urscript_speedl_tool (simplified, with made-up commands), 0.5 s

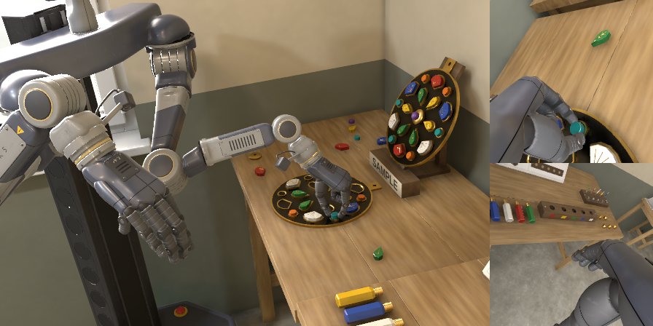R -187 439 633, 0 100 0, 85 0 -53, 96, tips 15 -12 123, 21 106 124, 4 106 125, -13 107 122, -28 104 102. L 131 729 1076, 0 100 0, -90 0 43, 5, tips 15 -33 124, 16 -61 125, 7 -45 63, -10 -43 56, -22 -42 51. Base. Camera 752, -6 47 88, 99 12 0

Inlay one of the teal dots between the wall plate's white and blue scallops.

right: speedl(in_tool([0.000, 0.000, 0.000, 0.00, 0.00, 0.00]), a=5)
right: rq_move(0)
right: set_thumb([0.000, 0.000, 0.000])
right: set_index([0.000, 0.000, 0.000])
right: set_middle([0.000, 0.000, 0.000])
right: set_ring([0.000, 0.000, 0.000])
right: set_little([0.000, 0.000, 0.000])
left: speedl(in_tool([0.000, 0.000, 0.001, 0.00, 0.00, 0.00]), a=5)
left: rq_move(217)
left: set_thumb([0.000, 0.025, 0.003])
left: set_index([-0.002, -0.024, 0.003])
left: set_middle([0.000, 0.001, 0.010])
left: set_ring([0.000, 0.003, 0.008])
left: set_little([-0.001, 0.000, 0.002])
set_base([0.000, 0.000, 0.000])
